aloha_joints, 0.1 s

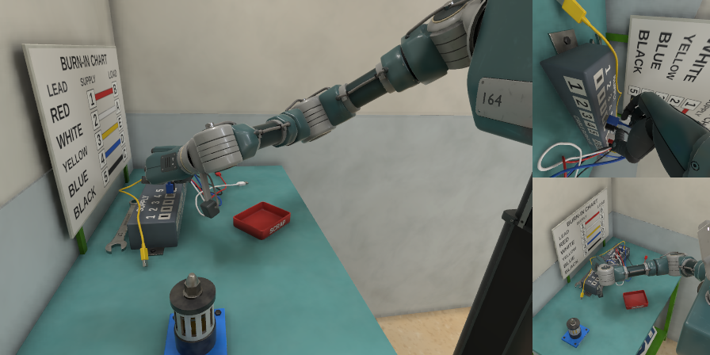R joints 44 36 -58 92 -9 -92 21, 613 -291 912, 1 -83 -55, 100 2 -1, 8, tips 17 31 107, 18 63 108, 6 44 68, -10 41 60, -22 41 54. Torso joints 739. Base. Camera 516 368 1194, -17 -91 -39, -98 17 4
[0.766, 0.630, -1.019, 1.600, -0.158, -1.603, 0.367, 0.08, 0.017, 0.031, 0.107, 0.018, 0.063, 0.108, 0.006, 0.044, 0.068, -0.010, 0.041, 0.060, -0.022, 0.041, 0.054, 0.739, 0.000, 0.000, 0.000]

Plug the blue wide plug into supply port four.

[0.766, 0.630, -1.019, 1.600, -0.158, -1.603, 0.367, 0.06, 0.017, 0.033, 0.106, 0.018, 0.061, 0.108, 0.006, 0.044, 0.074, -0.010, 0.041, 0.064, -0.021, 0.040, 0.058, 0.739, 0.000, 0.000, 0.000]
